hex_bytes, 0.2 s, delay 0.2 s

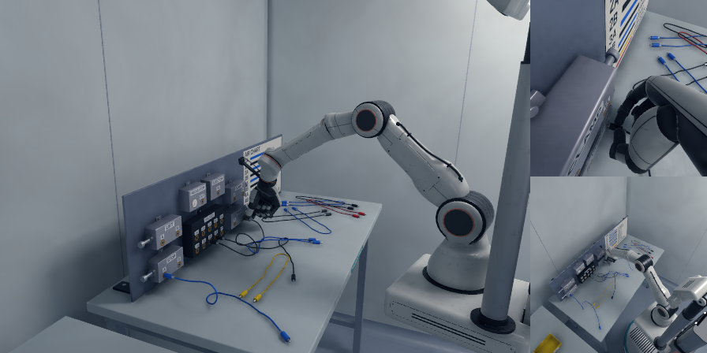R -62 580 1493, -46 88 -13, 35 32 88, 0, tips 22 54 154, 29 80 158, 9 64 89, -15 62 79, -31 60 72. Base. Camera 1471, 0 26 97, 100 -1 0

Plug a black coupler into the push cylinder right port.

819800808800800800FFF80E7FF7FC800800800800800800800800800800800800800800800
